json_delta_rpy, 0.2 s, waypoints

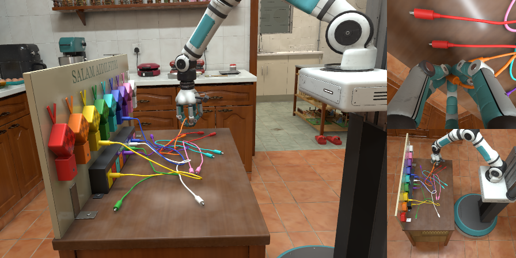R 545 -304 849, -2 -4 -100, 99 -13 -2, 9, tips 0 -13 145, 12 -5 144, 8 10 144, -6 10 146, -17 -6 143. Base. Camera 515 908 1184, 1 -96 -28, -100 0 -4

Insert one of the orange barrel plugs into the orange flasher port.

{"arm": {"position": {"x": -0.1, "y": 1.6, "z": 3.3}, "rotation": {"roll": -0.2, "pitch": 0.0, "yaw": 0.0}, "grip": 0.00, "thumb": {"thumb_x": 0.0, "thumb_y": 6.1, "thumb_z": -3.0}, "index": {"index_x": -2.7, "index_y": 1.1, "index_z": -1.4}, "middle": {"middle_x": -3.2, "middle_y": -1.9, "middle_z": -2.1}, "ring": {"ring_x": 3.8, "ring_y": -10.7, "ring_z": -6.1}, "little": {"little_x": 1.1, "little_y": 0.1, "little_z": -0.2}}, "base": {"forward": -0.1, "left": 0.3, "turn_left": 0.0}}
